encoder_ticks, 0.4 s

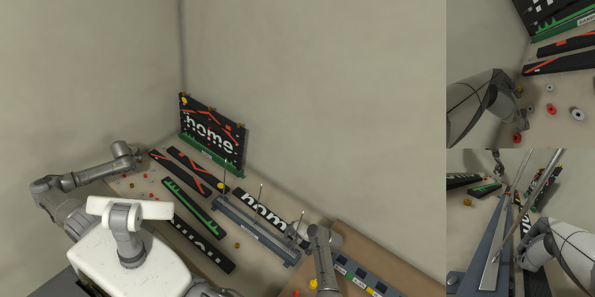R joints 37 51 -37 88 99 -56 -43, 656 -248 20, -2 25 -97, 42 88 21, 3, tips 16 36 134, 17 64 135, 7 47 80, -11 43 71. L joints 4 69 -16 105 35 -64 60, 565 593 55, 0 0 -100, -87 -50 0, 15, tips 16 -28 122, 18 -73 124, 7 -47 80, -11 -43 72. Torso joints 702. Base. Camera -178 -397 1270, 62 39 -68, 56 -83 4
2468,2633,1626,3049,3176,1408,1561,3,16,36,134,17,64,135,7,47,80,-11,43,71,2098,2831,1870,3242,2451,1325,2725,15,16,-28,122,18,-73,124,7,-47,80,-11,-43,72,702,0,0,2048

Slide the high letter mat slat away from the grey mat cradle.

2475,2624,1626,3028,3178,1403,1548,4,16,36,135,17,65,136,7,47,81,-11,43,71,2100,2831,1869,3241,2452,1324,2725,15,16,-28,122,18,-73,124,7,-47,81,-11,-43,72,702,0,0,2048
